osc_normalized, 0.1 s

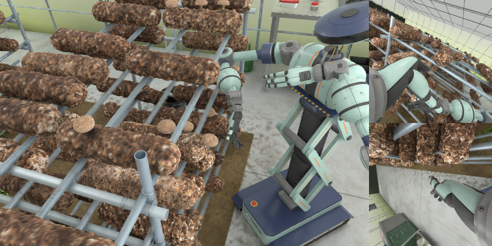R 474 7 1027, -6 100 -7, 56 -3 -83, 0, tips 56 103 75, 21 104 125, 4 100 125, -13 94 121. L 369 40 1351, 10 -85 -51, -99 -6 -10, 96, tips 15 12 123, 21 -106 124, 4 -106 125, -13 -107 122. Camera 1103 816 2036, -28 -69 -67, -90 43 -6

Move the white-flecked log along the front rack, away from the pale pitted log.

[0.002, -0.001, 0.053, 0.000, 0.000, 0.000, 1.00, 0.000, 0.000, 0.000, 0.000, 0.000, 0.000, 0.000, 0.000, 0.000, 0.000, 0.000, 0.000, -0.001, 0.001, 0.051, 0.000, 0.000, 0.000, -1.00, 0.000, 0.000, 0.000, 0.000, 0.000, 0.000, 0.000, 0.000, 0.000, 0.000, 0.000, 0.000]
